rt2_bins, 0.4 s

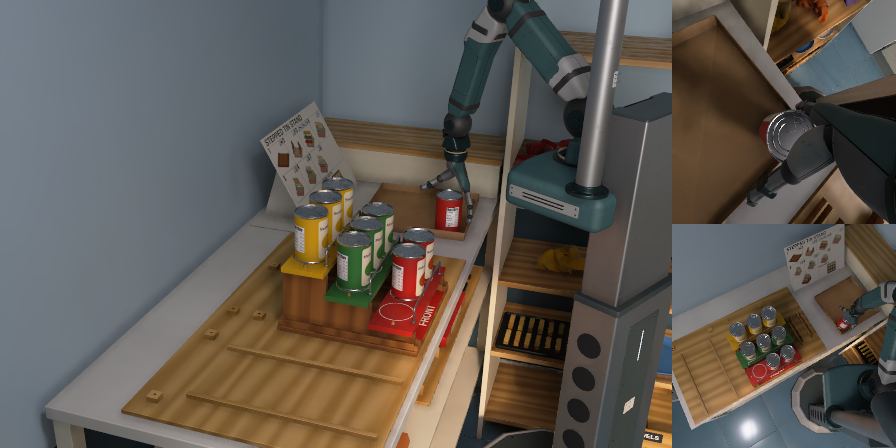R 481 7 95, 47 38 -80, -62 -50 -60, 96, tips 21 -13 123, 27 141 99, 4 145 110. Base. Camera -896 1641 969, 68 -61 -41, -67 -75 1

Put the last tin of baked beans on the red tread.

0 128 128 128 128 128 128 7 126 160 131 126 115 140 128 119 134 128 128 128
